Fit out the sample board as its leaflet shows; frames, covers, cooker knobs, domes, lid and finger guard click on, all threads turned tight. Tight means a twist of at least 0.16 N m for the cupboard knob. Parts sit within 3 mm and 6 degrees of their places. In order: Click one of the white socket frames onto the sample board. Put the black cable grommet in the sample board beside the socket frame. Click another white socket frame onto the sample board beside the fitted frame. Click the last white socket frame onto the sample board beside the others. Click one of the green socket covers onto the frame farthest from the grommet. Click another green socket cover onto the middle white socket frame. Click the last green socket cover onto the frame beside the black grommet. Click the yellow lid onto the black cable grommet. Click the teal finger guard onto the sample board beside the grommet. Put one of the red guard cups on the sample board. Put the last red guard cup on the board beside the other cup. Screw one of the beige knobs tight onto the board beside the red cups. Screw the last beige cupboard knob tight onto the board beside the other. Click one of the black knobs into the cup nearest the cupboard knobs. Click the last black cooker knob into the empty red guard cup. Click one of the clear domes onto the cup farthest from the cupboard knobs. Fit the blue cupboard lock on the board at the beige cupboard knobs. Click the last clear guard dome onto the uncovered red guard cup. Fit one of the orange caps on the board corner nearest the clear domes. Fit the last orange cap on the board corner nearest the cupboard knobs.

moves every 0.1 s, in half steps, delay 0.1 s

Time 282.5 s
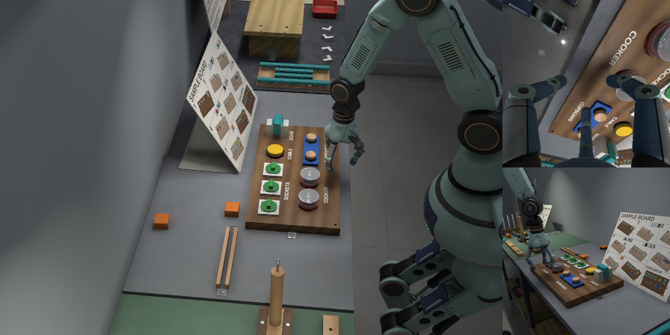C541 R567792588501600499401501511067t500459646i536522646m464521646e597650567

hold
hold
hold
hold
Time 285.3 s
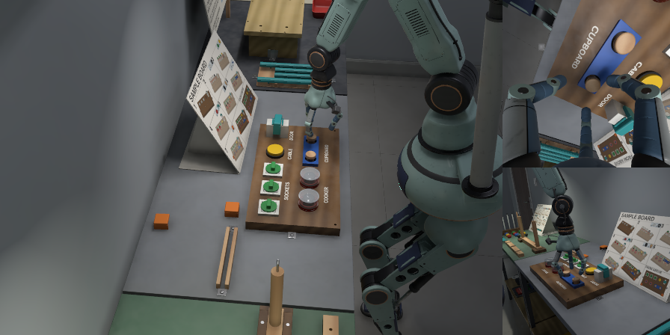C541 R556790629501600499400501508068t500458646i537521646m464521646e587649608

R433484429500426500500
R422498421500412500500
R427506425499410502500
R433508429497408500500
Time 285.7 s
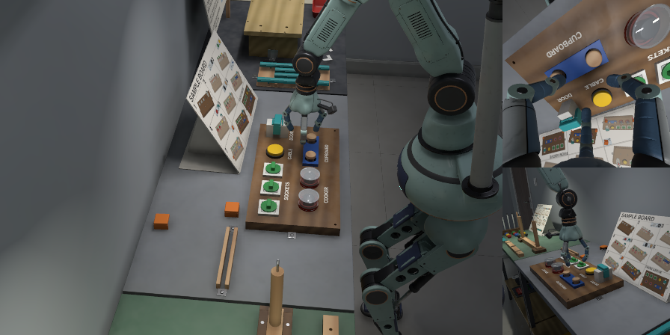C541 R542786614501600500413501451070t500457646i537521646m463521646e585649600

R438508433499408502500
R438510436499408502500
R440508437499408502500
R441508438499410502500
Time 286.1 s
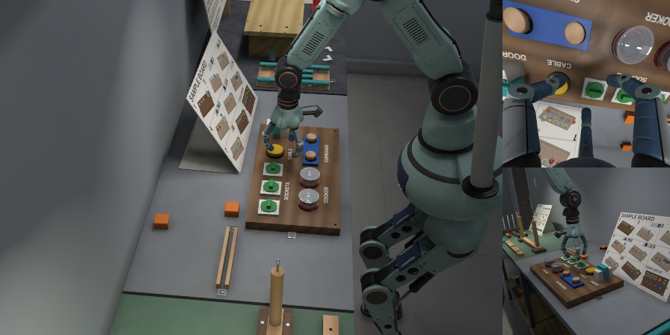C541 R528788599501600500465501406070t500457646i537521646m463521646e578653594

R441508438499410502500
R441508438499410502500
R440508437499410502500
R438510436500408500500
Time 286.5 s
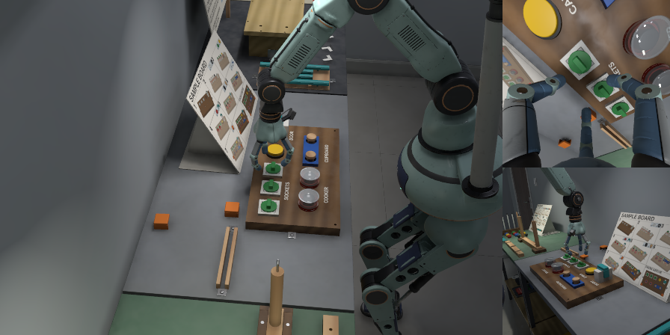C541 R517790588501600500524500403070t500457646i537521646m463521646e571659588

R437510435500408500500
R435512431499410502500
R430516427499410502500
R431526428499420502500
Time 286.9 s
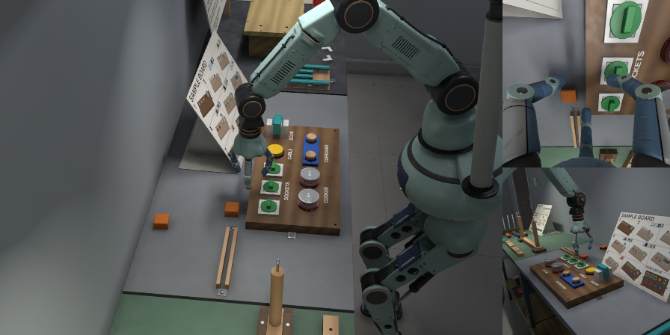C541 R503792573501600501580499440070t500457646i537521646m463521646e563668581

R440536437499434502500
R461540458499454502500
R485536484499474502500
R497524498499488502500
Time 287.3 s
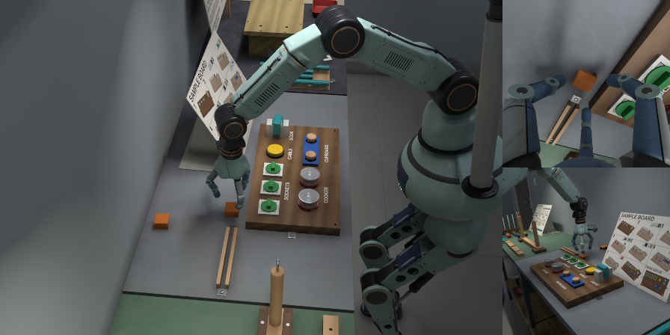C541 R490800560501600501599499488070t500457646i537521646m463521646e555680574

R500510500
R500504500
hold
hold
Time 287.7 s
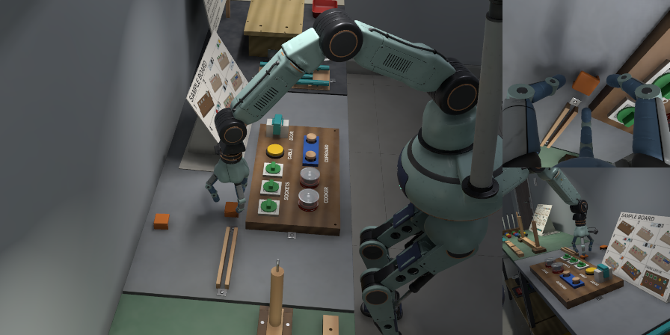C541 R490802560501600500600499492070t500457646i537521646m463521646e554683574

hold
R500516500500502500500t500504500i496498500m504497500
R501530498
R501532498t500504500i496498500m504498500
R500522500t500504500i496498500m504498500
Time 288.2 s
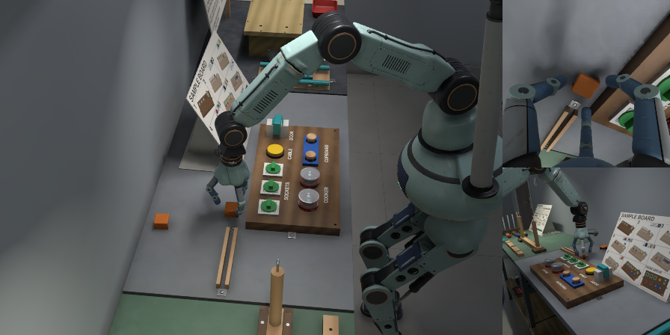C541 R490806560501600500600499491064t500460646i535520646m466520647e553685574

Rt500504500i496498500m504498500
R500502500t500504500i496498500m504498500
Rt500504500i496497500m504498500
Rt500504500i496497500m504498500
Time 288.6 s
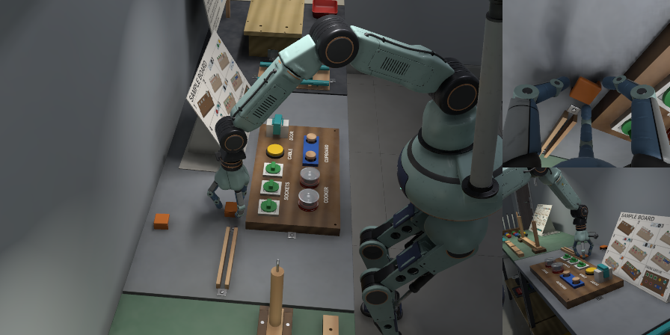C541 R490809560501600500600499491055t500464646i531518646m470517646e552686573

Rt500504500i496498500m504498500
Rt500504500i496498500m504498500
Rt500504500i499500500m501499500
Rt500504501i501500500m499500500
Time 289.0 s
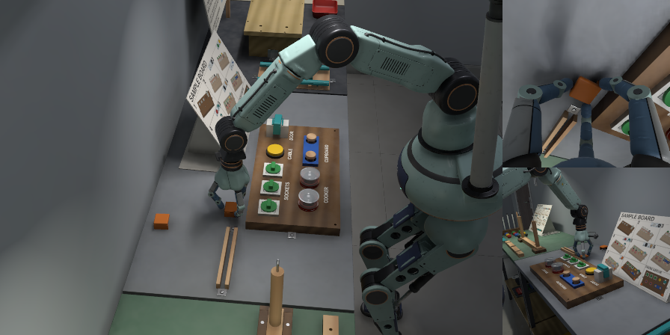C541 R490809560501600500600499491046t500469646i527515647m473515647e552686573

Rt500504501
Rt500503499i493496498m507496498
Rt500508496i485492495m515492495
Rt500512494i480489492m520489492
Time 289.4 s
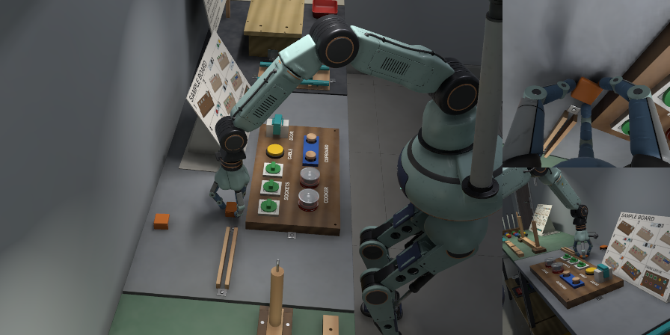C541 R490808560501600500600499491043t500473647i527515646m473515647e552686573

R500496500t500512496i482491493
R500478500
R504454498t500510497
R523430492t500510496
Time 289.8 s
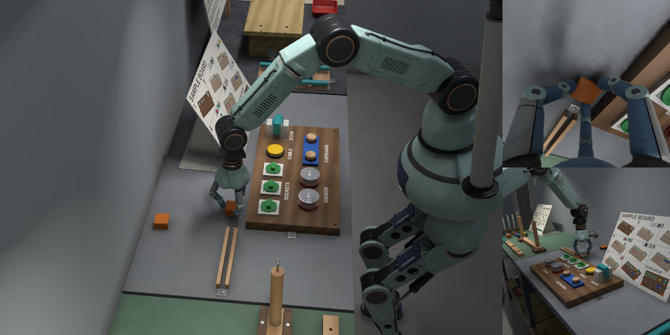C541 R490808560501600500600499491038t500475645i525513646m475513646e553685573

R551418486
R586438475
R612468467501502498500
R625486464
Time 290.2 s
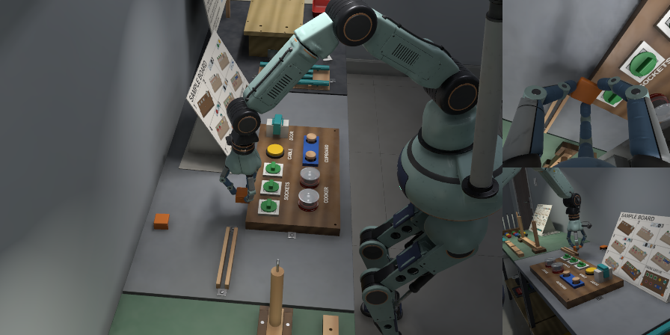C541 R501792556500600500600500491038t500475646i525513646m475513646e562670573

R628492464
R628496464
R631498463
R629498462
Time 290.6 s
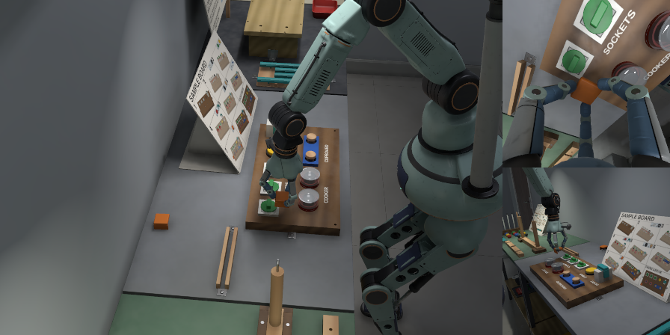C541 R525790550500600501599500490038t500475646i525513646m475513646e575657570

R625504464498502499500
R608520469
R586536475
R551542486
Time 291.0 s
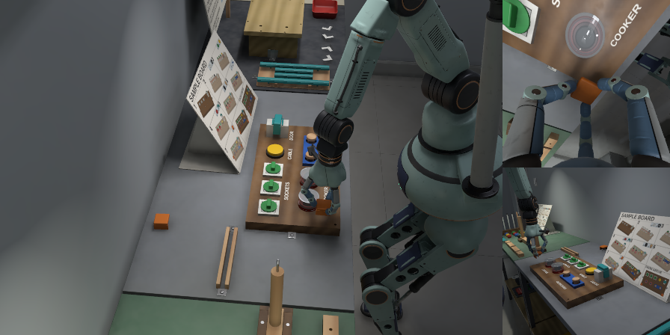C541 R555791542499600500599501489038t500475646i525513646m475513646e585651566

R516538495
R501526498
R500514500
R500506500
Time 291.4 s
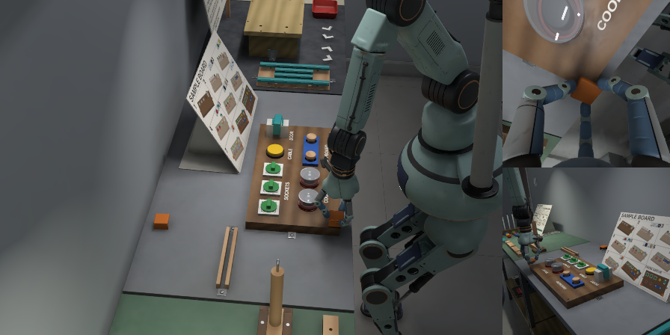C541 R561798540500600500599500489038t500475646i525513646m475513646e582654562

hold
hold
R500500500
R499504502
R499508502501500498500
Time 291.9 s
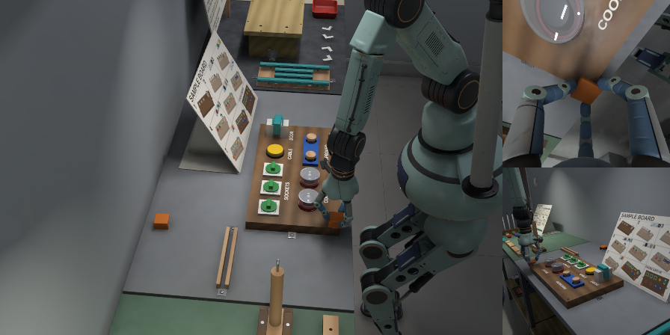C541 R561799540500600500599500489038t500475646i525513646m475513646e581655561

R499510502
R500510500
R500512500
R500512500
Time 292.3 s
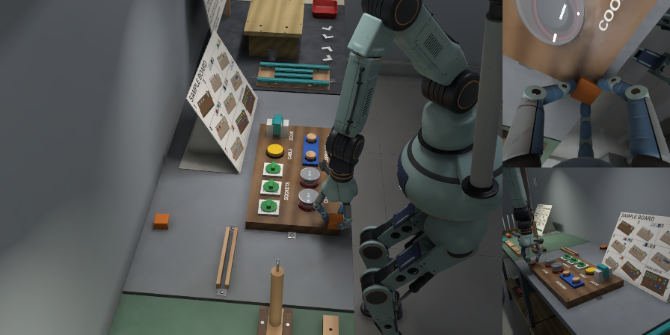C541 R561801540501600501599499489038t500475646i525513646m475513646e580656560

R500510500
R500512500
R500512500
R500512500
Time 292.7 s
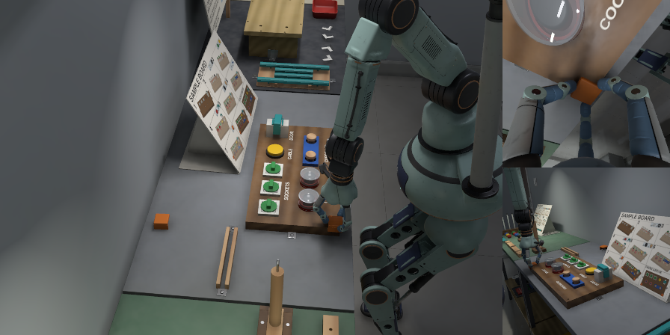C541 R561803540501600501599499489038t500475646i525513646m475513646e578658559

R500500500
Rt500509497i482492493m519492492
hold
hold
